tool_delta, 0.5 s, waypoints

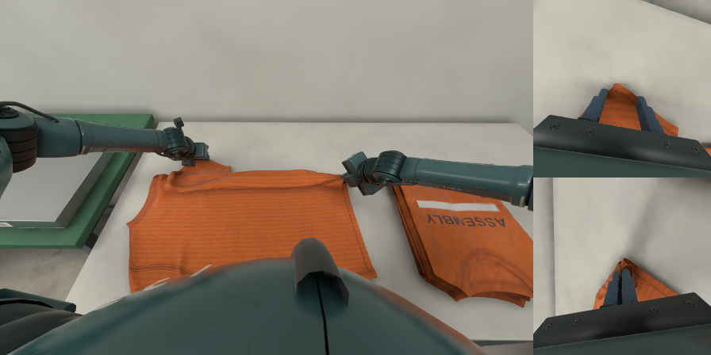R 251 530 445, -11 82 56, 54 52 -66, 4. L -241 551 553, 1 83 56, 100 -1 1, 51. Base. Head 10 50. Camera 1378, 0 77 64, 100 0 0

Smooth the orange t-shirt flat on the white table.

R500500500500500500497 L494500509500500500497 B500500500
